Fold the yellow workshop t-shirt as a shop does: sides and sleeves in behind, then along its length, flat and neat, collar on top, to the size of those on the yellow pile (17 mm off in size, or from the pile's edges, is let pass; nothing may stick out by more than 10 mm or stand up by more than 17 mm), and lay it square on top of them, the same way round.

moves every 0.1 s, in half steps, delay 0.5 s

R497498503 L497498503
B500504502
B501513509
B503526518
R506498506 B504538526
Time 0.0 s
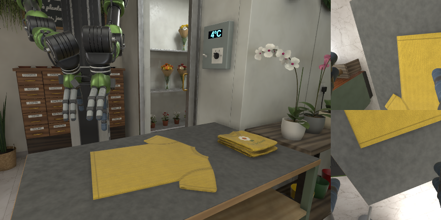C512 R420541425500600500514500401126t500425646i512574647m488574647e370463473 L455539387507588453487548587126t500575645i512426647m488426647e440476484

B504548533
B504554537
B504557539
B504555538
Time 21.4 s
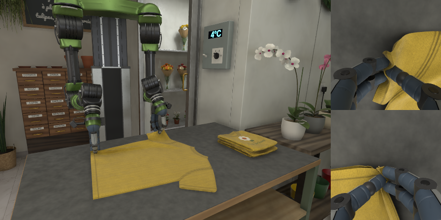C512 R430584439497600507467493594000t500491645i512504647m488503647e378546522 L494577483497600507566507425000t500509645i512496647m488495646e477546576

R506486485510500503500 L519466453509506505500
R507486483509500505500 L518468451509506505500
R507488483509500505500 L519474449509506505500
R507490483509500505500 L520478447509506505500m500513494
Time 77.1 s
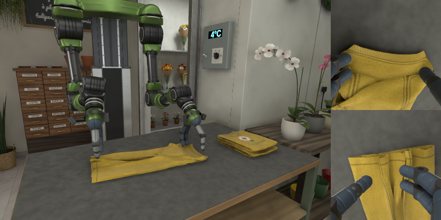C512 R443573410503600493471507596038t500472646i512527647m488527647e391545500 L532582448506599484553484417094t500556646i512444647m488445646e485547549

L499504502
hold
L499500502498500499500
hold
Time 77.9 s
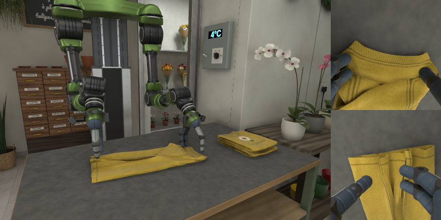C512 R443573410503600493471507596038t500472646i512527647m488527647e391545500 L532584449506599484553484417094t500556646i512444647m488445646e485548550

Lm500499500
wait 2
L499494502
L498488503
L498474503500498500500m500499499
L496460503502498501500m500500499
L496448503503496502500
L496440503
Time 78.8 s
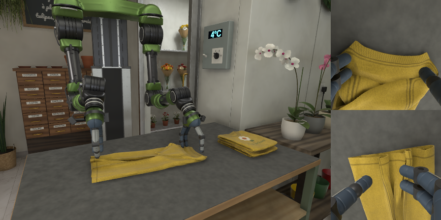C512 R443573410503600493471507596038t500472646i512527647m488527647e391545500 L532584449506598484553483417095t500556646i512444647m488444647e485548550

L495436504502496501500
L495436504502496501500
L495438504503494502500
L498444503
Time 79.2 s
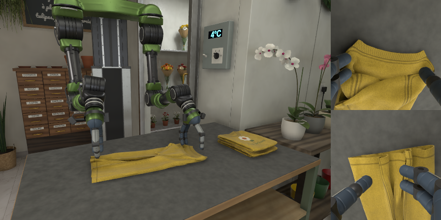C512 R443573410503600493471507596038t500472646i512527647m488527647e391545500 L531580449506599484554484418095t500556646i512444647m488444646e485548550

L498454503
L498468503502498501500
L498480503
hold
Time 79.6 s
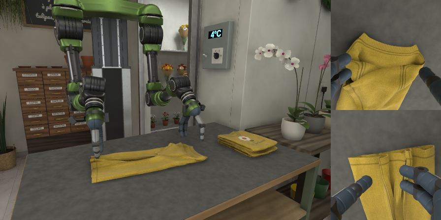C512 R443573410503600493471507596038t500472646i512527647m488527647e391545500 L531570450505599486556485419095t500556646i512444647m488444646e486547547

hold
hold
hold
E494500
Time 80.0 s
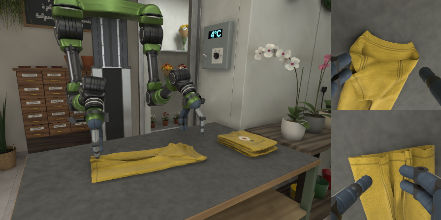C512 R443573410503600493471507596038t500472646i512527647m488527647e391545500 L531564450505599487558486419095t500556646i512444647m488444646e487547544

E474499
E444498
E410496
E380495
E358494
E345494
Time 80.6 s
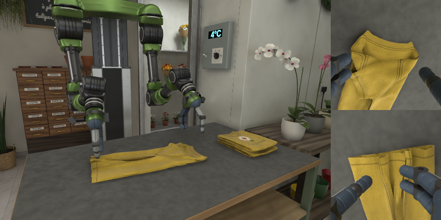C512 R443573410503600493471507596038t500472646i512527647m488527647e391545500 L530563450505599487558487419095t500556646i512444647m488444646e487546544

E344494
E354495
R499498502 E374495
E403496
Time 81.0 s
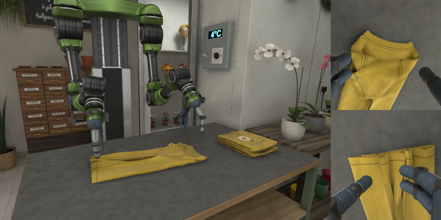C512 R443573410503600493471507596038t500472646i512527647m488527647e391545500 L531563450505599487558487419095t500556646i512444647m488444646e487546544

E439498
hold
hold
hold
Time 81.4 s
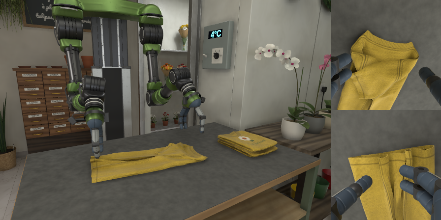C512 R443573410503600493471507596038t500472646i512527647m488527647e391545500 L530563450505599487558487419095t500556646i512444647m488444646e487546544

hold
hold
hold
hold
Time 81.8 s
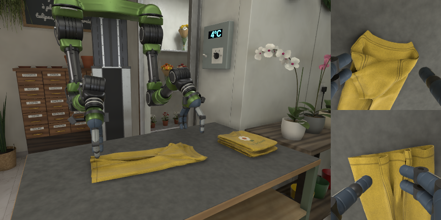C512 R443573410503600493471507596038t500472646i512527647m488527647e391545500 L530563450505599487558487419095t500556646i512444647m488444646e487546544

E511501
E536503
E569506
E603509
E629511
E646513
E650513
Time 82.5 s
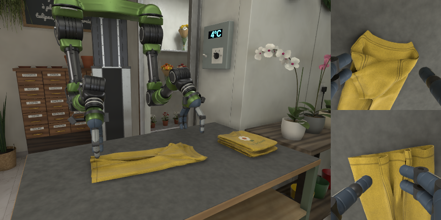C512 R443573410503600493471507596038t500472646i512527647m488527647e391545500 L530563450505599487558487419095t500556646i512444647m488444646e487546544

E641512
E621510
E590508
hold
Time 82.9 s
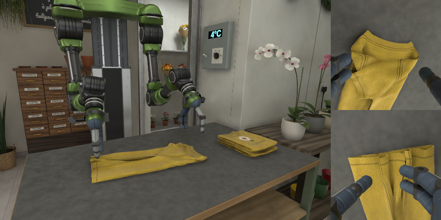C512 R443573410503600493471507596038t500472646i512527647m488527647e391545500 L530563450505599487558487419095t500556646i512444647m488444646e487546544

hold
hold
hold
hold
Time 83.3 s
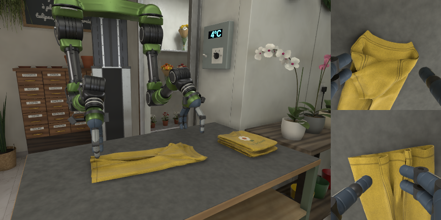C512 R443573410503600493471507596038t500472646i512527647m488527647e391545500 L530563450505599487558487419095t500556646i512444647m488444646e487546544

hold
hold
hold
B499495502
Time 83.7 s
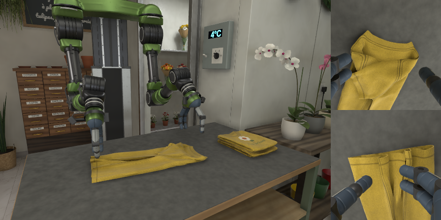C512 R443573410503600493471507596038t500472646i512527647m488527647e391545500 L530563450505599487558487419095t500556646i512444647m488444646e487546544

B498487506
B497477510
B496468514
L492496499 B495459517
B494452520
B493445523
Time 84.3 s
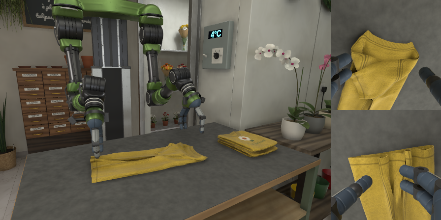C512 R443573410503600493471507595038t500472646i512527647m488527647e391545500 L530563450505599487558487420095t500556646i512444647m488444646e487546544

B492440526
B492435528
B492432529
B492429530
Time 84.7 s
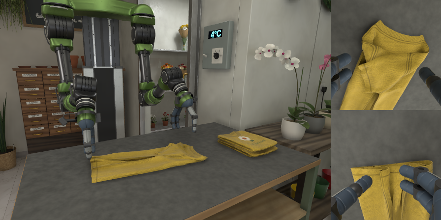C512 R435573408503600493467508594038t500472646i512527647m488527647e381545496 L521563451505599487561487422095t500556646i512444647m488444646e475546543

B492427531
B492427532
B492428531
B492431530
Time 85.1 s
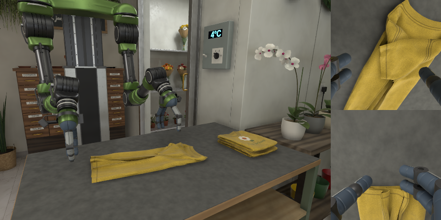C512 R422573403504600493460508591038t500472646i512527647m488527647e362545487 L504563453506599488567487427095t500556646i512444647m488444646e453546541

B492434528
B492439526
B493445524
B494451521
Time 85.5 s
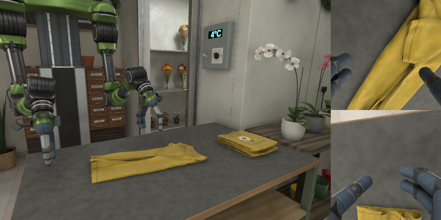C512 R407573395505600494452507587038t500472646i512527647m488527647e340545474 L484563452508599489573487433095t500556646i512444647m488444646e425546536

B495458518
B496467514
B497476511
B498485507
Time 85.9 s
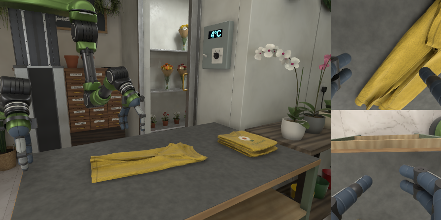C512 R393573387505600494445507583038t500472646i512527647m488527647e320545460 L466563450509599489578487439095t500556646i512444647m488444646e401546529

B498492504
B499493507
B498484518
B497471533
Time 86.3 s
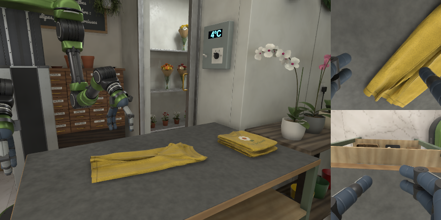C512 R386573382506600495441507580038t500472646i512527647m488527647e309545450 L455563448509599490581487443095t500556646i512444647m488444646e385546523

B496458546
B496448557
B495440565
B495435572
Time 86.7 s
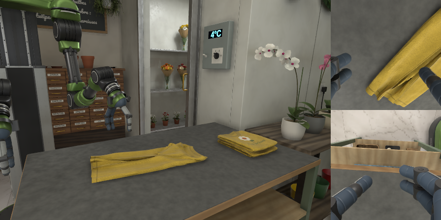C512 R386573382505600495439507579038t500472646i512527647m488527647e306545448 L454563450509599490583487445095t500556646i512444647m488444646e381546522

B495433575
B496432576
B496434574
B496438570
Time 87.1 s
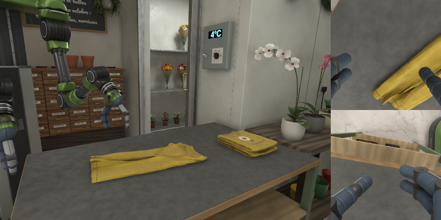C512 R389573382506600495429508570038t500472646i512527647m488527647e301545438 L447563459511599491589487457095t500556646i512444647m488444646e367546521

B496446562
B496454552
B497465540
B498476527
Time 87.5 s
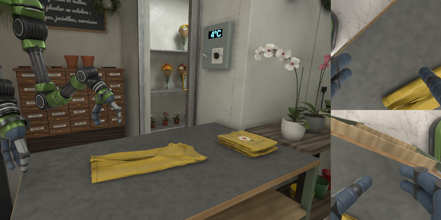C512 R395573384507600497416507553038t500472646i512527647m488527647e297545420 L434563472512599494597487477095t500556646i512444647m488444646e343546515

B499489513
B501493508
B504486516
B507472531
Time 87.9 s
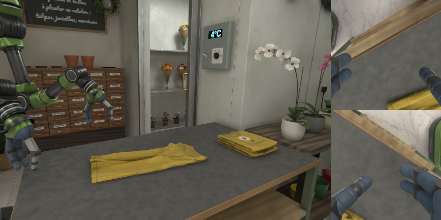C512 R399573386507600498408507538038t500472646i512527647m488527647e297545404 L423563479513599496599487494095t500556646i512444647m488444646e325546506

B511460544
B514450554
B517442563
B519437569
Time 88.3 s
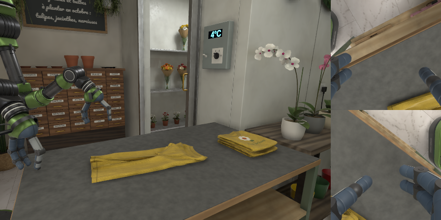C512 R400573387507600498406508534038t500472646i512527647m488527647e297545399 L421563481513599496599487499095t500556646i512444647m488444646e320546502

B520436571
B519438570
B518442566
B516448559
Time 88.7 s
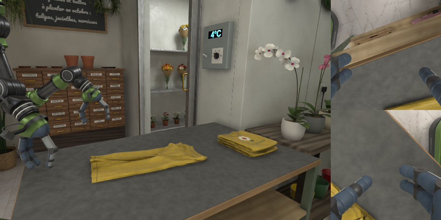C512 R409573387508600499403508521038t500472646i512527647m488527647e304545388 L417563483514599498598487512095t500556646i512444647m488444646e315546493

B513457549
B509467537
B506479523
B503490510
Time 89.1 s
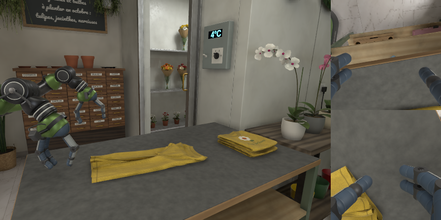C512 R423573390507600501400507501038t500472646i512527647m488527647e320545370 L411563486514599501594487531095t500556646i512444647m488444646e309546475

B505492505
B511482507
B519468513
B525457517
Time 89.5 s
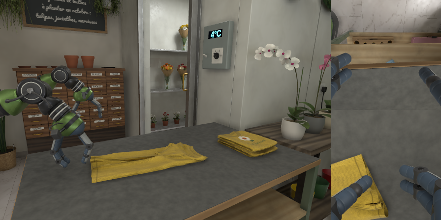C512 R431573394507600502401507488038t500472646i512527647m488527647e333545359 L407563487513599503589487543095t500556646i512444647m488444646e307546461

B530449519
B533446520
B532447521
B529453520
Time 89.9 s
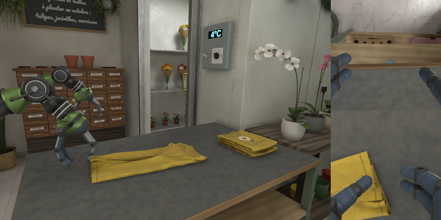C512 R434572394508600501401508485038t500472646i512527647m488527647e337545356 L408563487514599502588487546095t500556646i512444647m488444646e309546457

B524461516
B517472511
B509484506
hold
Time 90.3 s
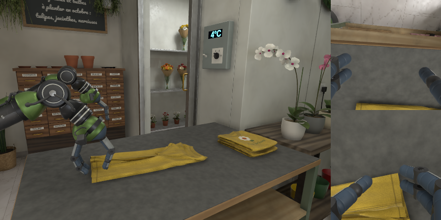C512 R453573383507600503402507480038t500472646i512527647m488527647e355545342 L421563474513599504585487550095t500556646i512444647m488444646e322546442

hold
hold
hold
hold
